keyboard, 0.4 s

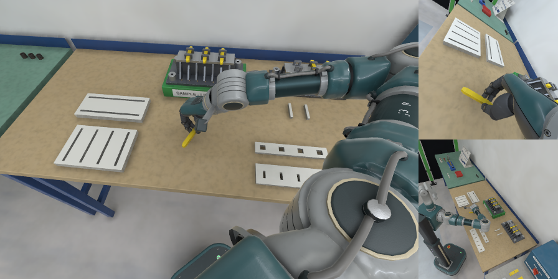R -48 488 369, -1 100 0, -85 -1 52, 7, tips 15 35 124, 24 56 125, 6 57 125, -10 42 56, -22 42 51. Base. Head -35 56. Camera 547, 0 83 56, 100 0 0

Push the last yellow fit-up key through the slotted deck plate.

> d40 r5 w19 e17 x7
